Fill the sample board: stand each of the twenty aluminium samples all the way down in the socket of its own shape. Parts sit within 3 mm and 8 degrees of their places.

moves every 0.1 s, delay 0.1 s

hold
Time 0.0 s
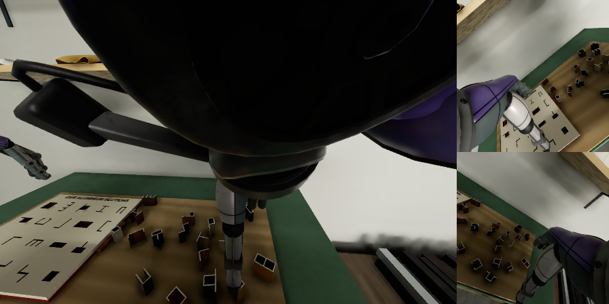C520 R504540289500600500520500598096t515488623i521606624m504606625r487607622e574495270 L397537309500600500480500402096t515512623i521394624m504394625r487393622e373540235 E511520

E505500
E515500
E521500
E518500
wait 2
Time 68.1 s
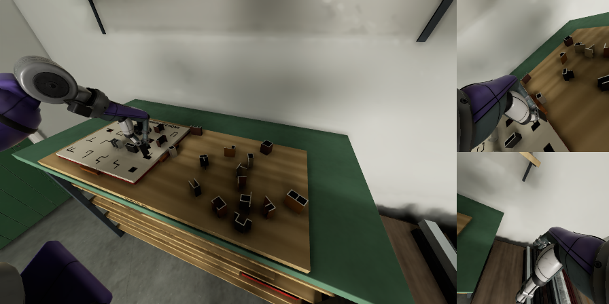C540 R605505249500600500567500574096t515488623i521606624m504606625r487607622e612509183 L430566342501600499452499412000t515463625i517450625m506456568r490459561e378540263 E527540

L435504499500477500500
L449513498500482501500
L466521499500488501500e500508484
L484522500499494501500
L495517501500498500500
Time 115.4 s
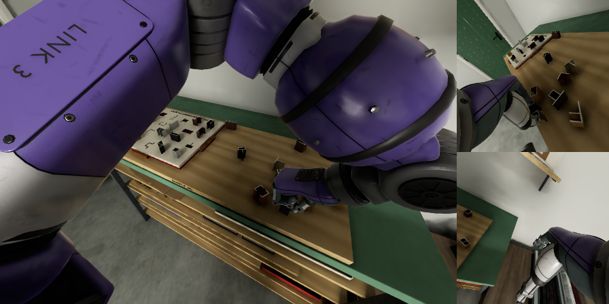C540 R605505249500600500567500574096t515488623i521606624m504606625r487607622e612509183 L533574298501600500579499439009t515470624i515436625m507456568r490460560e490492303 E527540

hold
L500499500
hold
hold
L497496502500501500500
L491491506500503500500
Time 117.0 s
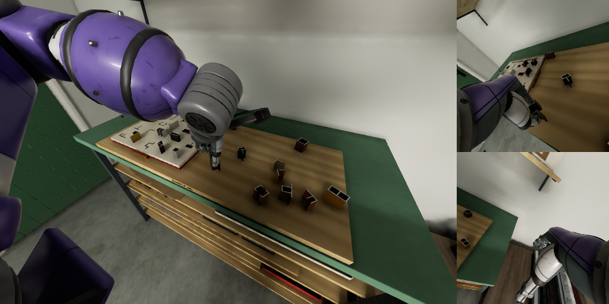C540 R605505249500600500567500574096t515488623i521606624m504606625r487607622e612509183 L483567330502600500527499404009t515469624i515436625m507456567r490459559e410510307 E527540

L435500540501522500500
L434500541501523500500
L435500540501523500500
L437500539501523500500
L436501540501523500500
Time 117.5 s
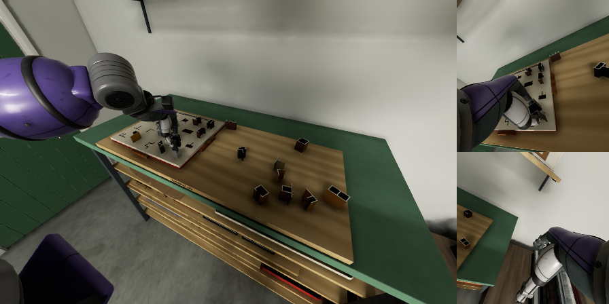C540 R605505249500600501567500574096t515488623i521606624m504606625r487607622e612509183 L451567350503600499487500401009t515469624i515436625m507456567r490459559e384532281 E527540

L437502539501523500500
L446508534501520500500
L459517526501516500500
L475522516501510501500
L489521507
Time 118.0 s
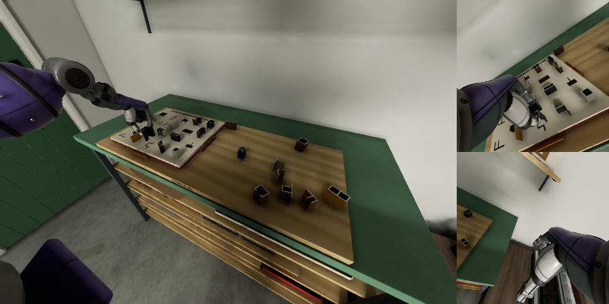C540 R605505249500600500567500574096t515488623i521606624m504606625r487607622e612509183 L424571367504600499455501411009t515469624i515436625m507456567r490459559e382533278 E527540

L498515501
L500508500
L500503500
hold
Lt499495499i501506499m500500499r500499499
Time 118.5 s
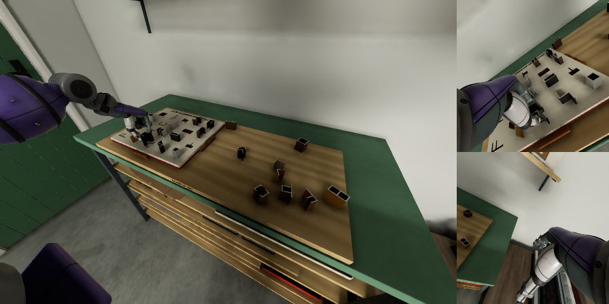C540 R605505249500600500567500574096t515488623i521606624m504606625r487607622e612509183 L423577368503600499453501412009t515469624i515436625m507456567r490459559e382534278 E527540

hold
hold
L500501500
L500504499
L500505499
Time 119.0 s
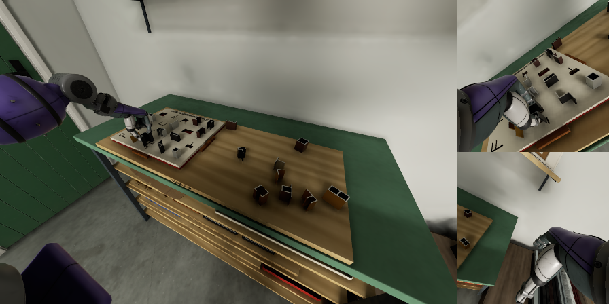C540 R605505249500600500567500574096t515488623i521606624m504606625r487607622e612509183 L423577368503600500453501412009t514470624i515437626m507456566r490458558e382534278 E527540

L500505500
L500504500
L500504500
L500504500
L500505500
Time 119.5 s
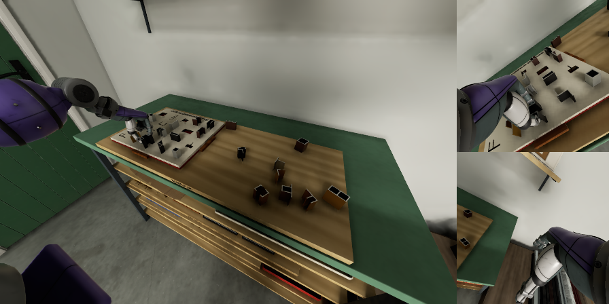C540 R605505249500600500567500574096t515488623i521606624m504606625r487607622e612509183 L423579367503600500453501412009t513470624i515437626m507456566r490458558e382534278 E527540

L500506500t502494498i501504498
L500505500
L500504500
hold
hold
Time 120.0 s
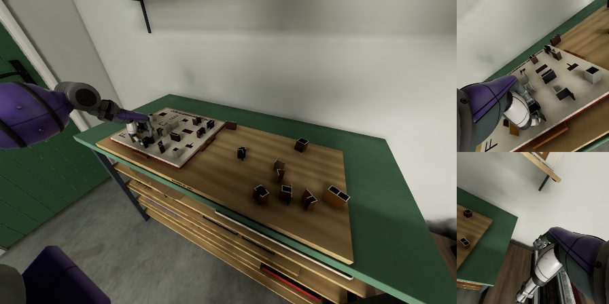C540 R605505249500600500567500574096t515488623i521606624m504606625r487607622e612509183 L423582367503600500453501412008t515469624i516436625m507456566r490458558e382534278 E527540

Lt500496500
Lt500498500i500503500
L500501500t500500499i500499500
Lt500501500
Lt500502500i500498500
Lt500502500i500498500
hold
L500499500t501503500m500500503r500501503
L500492500i500499500m500500505r500501505
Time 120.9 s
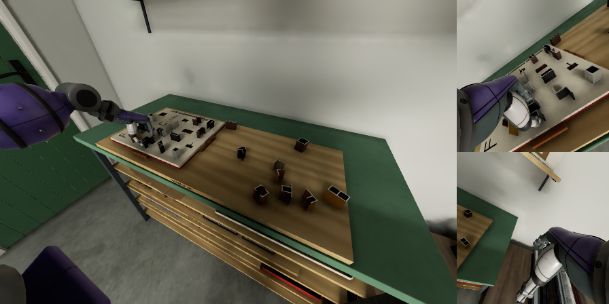C540 R605505249500600500567500574096t515488623i521606624m504606625r487607622e612509183 L423582367503600499453501412013t514472624i516433625m507456566r490458559e382534278 E527540

L501484499500501499500m500500506r500501505
L508476496500505500500t500502500m500500502r500501504
L518474490500511500500t500504500i500497500m499500502
L535481481500521500500t500506500i500494500m499500502r500500502
L550490472500530500500i499494500
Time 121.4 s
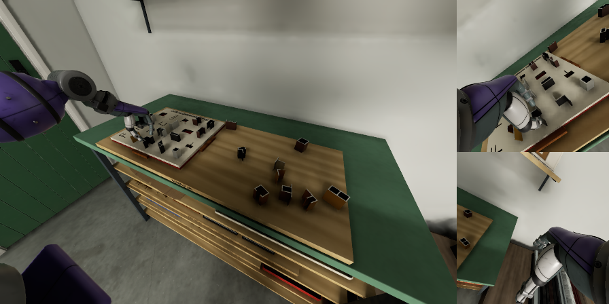C540 R605505249500600500567500574096t515488623i521606624m504606625r487607622e612509183 L427572365503600499444501417018t515476624i516430625m506456572r490460565e382533279 E527540

L560497467500536501500t500503501m500500502
L561499466500536501500
L562500465500537500500
L561500465500538500500
L561501465500538500500e521486531
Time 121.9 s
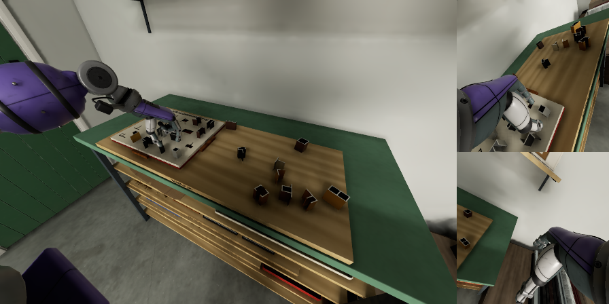C540 R605505249500600500567500574096t515488623i521606624m504606625r487607622e612509183 L457571348501600499406500465025t515480625i515425625m506457574r490460566e387529288 E527540

Re499498498 L562501465500537500500e526482534
L563500465500537499500e533480537
L560500466500536500500
L560500466500537500500
L560501466500536500500
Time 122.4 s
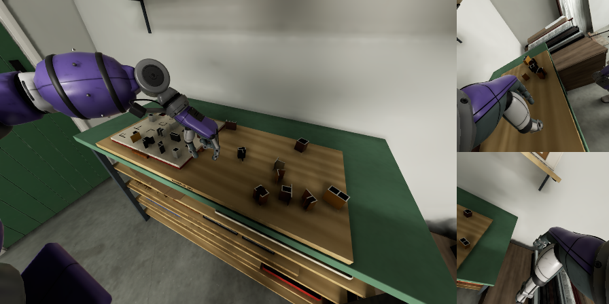C540 R605505249500600500567500574096t515488623i521606624m504606625r487607622e612509183 L488571330499600500404499529025t515480625i515425625m506457574r490459566e405520306 E527540

L561501465500537499500e562488536
L558502467500534499500e564492530
L550505471500530499500e561496523
L541509477500525499500e552501516
L524512486500515499500
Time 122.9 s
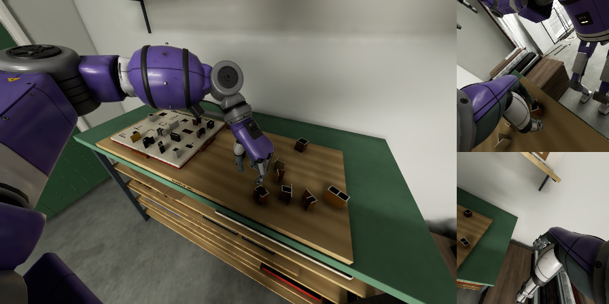C540 R605505249500600500567500574096t515488623i521606624m504606625r487607622e612509183 L517572314500600500438500578025t515480625i515425625m506457574r490459566e436517320 E527540

L512512493500507500500
L503508499
hold
hold
L499500500
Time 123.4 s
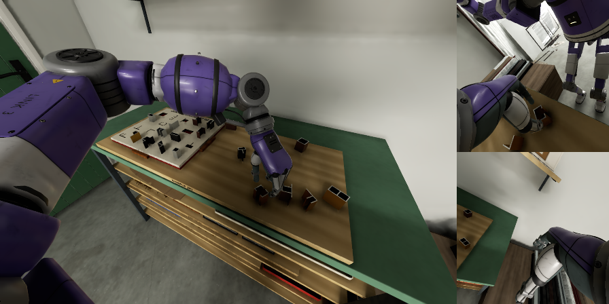C540 R605505249500600500567500574096t515488623i521606624m504606625r487607622e612509183 L522576311500600500446500584025t515480625i515425625m506457574r490459566e440519322 E527540

L499501500
L499504499
L499509499500501500500
L499513499
L500514500
L500512500
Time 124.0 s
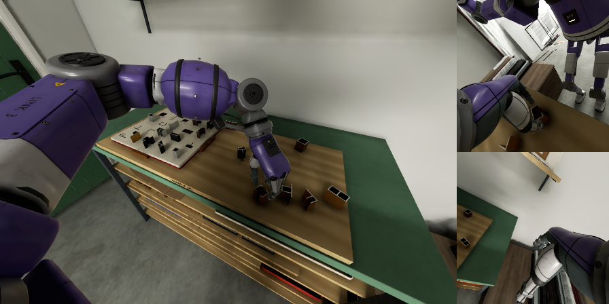C540 R605505249500600500567500574096t515488623i521606624m504606625r487607622e612509183 L521580311500600500447500585025t515480625i515425625m506457574r490459566e440521322 E527540

L500509500t500495500i500502500
L500505500t500493500i500505500
Lt500493500
L500501500t500494500i500505500
Lt500499500i500505500
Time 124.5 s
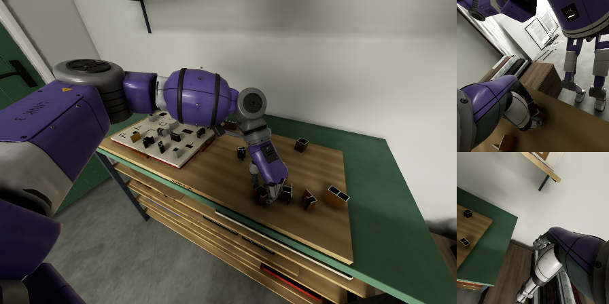C540 R605505249500600500567500574096t515488623i521606624m504606625r487607622e612509183 L521583311500600500447500585017t515474625i515429625m506457574r490459566e441523322 E527540

Lt500496499i500504499m500500499r500500499
Lt501494498i501505499m500500497r500500497
L500500500
L500496500t500493498i500506499m500500497r500500497
L500490500i500507499m500500497r500500497
L500481500m500500497e498489499
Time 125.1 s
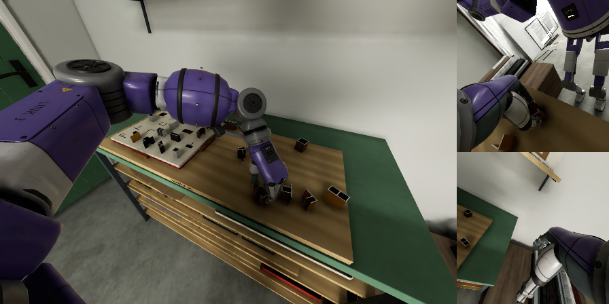C540 R605505249500600500567500574096t515488623i521606624m504606625r487607622e612509183 L521583311500600500447500585015t515473624i515430625m506456571r490459562e440522322 E527540

Re500500499 L500475500t500494499m500500497r500499498e498486498
L501473500e499487498
L500477500e498490498
L500486500e500494499
L500494500e499496499
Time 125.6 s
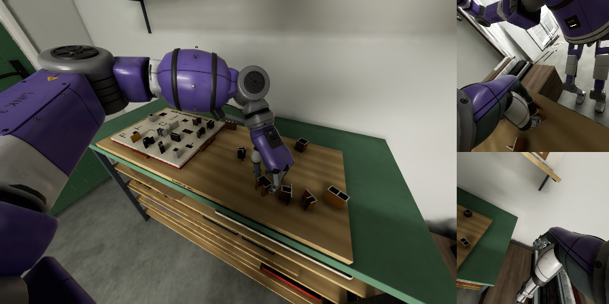C540 R605505249500600500567500574096t515488623i521606624m504606625r487607622e612509183 L521571311500600500447500585015t515473624i515430626m506456567r490458560e440516321 E527540

L500500500
hold
L500499501500499500500
L497495503500496500500
L491491508500491500500
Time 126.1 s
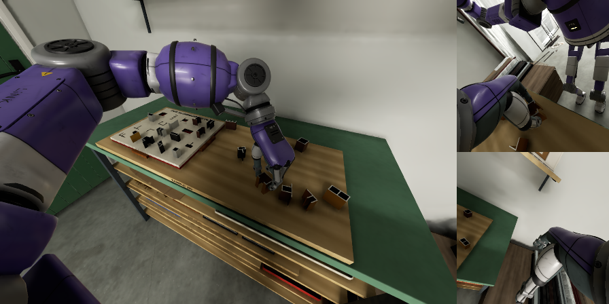C540 R605505249500600500567500574096t515488623i521606624m504606625r487607622e612509183 L521570311500600500446500584015t515473624i515430626m506456567r490458560e439515321 E527540

L480490519500479499500
L469492531500467499500
L459495540499457500500e442500478
L455498544499452500500e443501473
L455500544500451500500e448505471
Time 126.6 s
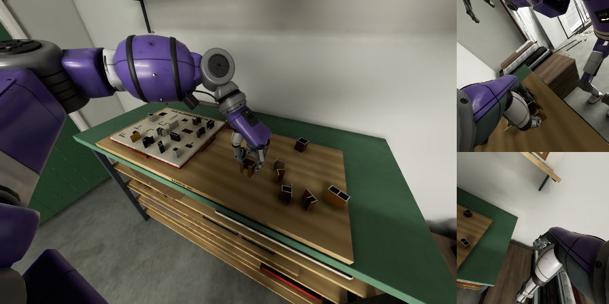C540 R605505249500600500567500574096t515488623i521606624m504606625r487607622e612509182 L507566325500600499411501546015t515473624i515430626m506456567r490458560e416515312 E527540

L454501545500450500500e455508471
L455500545500451500500e461511472
L454500546501450500500e468514475
L454500546501449500500e477513480
L455499545501450500500e485510486
